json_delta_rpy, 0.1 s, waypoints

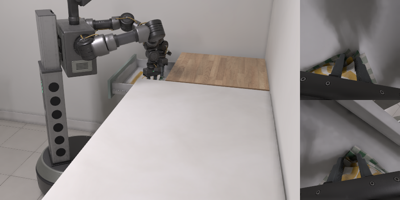R 497 -142 737, 0 0 -100, -99 -15 0, 34. L 641 49 737, 0 0 -100, 15 -99 0, 28. Base. Camera -319 -2131 1596, 34 85 -41, 93 -37 1

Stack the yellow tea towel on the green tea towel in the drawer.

{"right": {"position": {"x": -0.2, "y": 0.6, "z": 3.2}, "rotation": {"roll": -0.1, "pitch": -0.2, "yaw": 0.0}, "grip": 0.52}, "left": {"position": {"x": 0.2, "y": 0.2, "z": 3.8}, "rotation": {"roll": 0.1, "pitch": -0.3, "yaw": -0.2}, "grip": 0.50}}
